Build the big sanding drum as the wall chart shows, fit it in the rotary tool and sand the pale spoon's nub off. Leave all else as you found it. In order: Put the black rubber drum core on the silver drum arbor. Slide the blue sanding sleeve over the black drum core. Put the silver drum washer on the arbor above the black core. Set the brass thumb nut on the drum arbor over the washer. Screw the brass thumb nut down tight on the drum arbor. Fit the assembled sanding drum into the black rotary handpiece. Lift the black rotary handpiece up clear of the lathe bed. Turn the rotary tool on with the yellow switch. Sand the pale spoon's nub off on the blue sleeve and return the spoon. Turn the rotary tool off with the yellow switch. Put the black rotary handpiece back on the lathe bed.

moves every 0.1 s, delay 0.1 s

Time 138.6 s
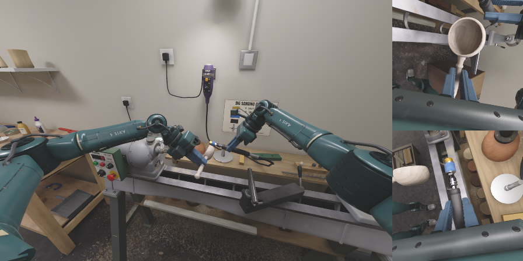C525 R535584372451586517532499595020e569547288 L502583343570571491564433462011e398552313 E518526

L483511505520520510500
L482511506520520509500
L482510506520520509500
L482510507520520510500
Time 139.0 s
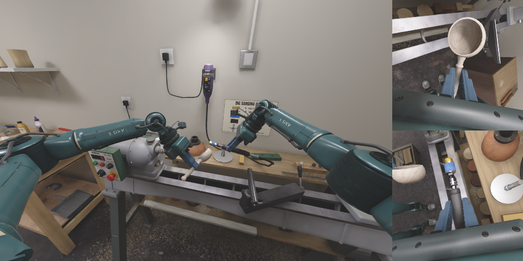C525 R535584372451586517532500595020e569547288 L495588345557582495554458427011e398552312 E518526

L483510508520519510500
L483510508520519509500
L482512508520519509500
L481516510520520510500e493498495
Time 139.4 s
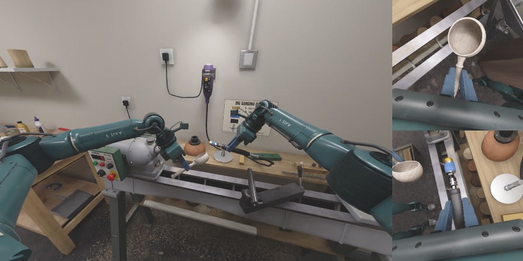C526 R535584372451586517532500595020e569547288 L487593348545589507534490406011e396551311 E518526

L481522513520520510500
L479529517520519510500
L478535519519519510500
L478538521519519510500
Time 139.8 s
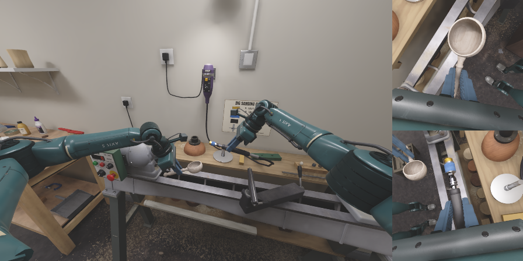C526 R535584372451586517532500595020e569547288 L478605356536591522504522403011e393553308 E518526

L480540521518517509500
L486534518513512506500
L493527514507507504500
L499523512503503502500
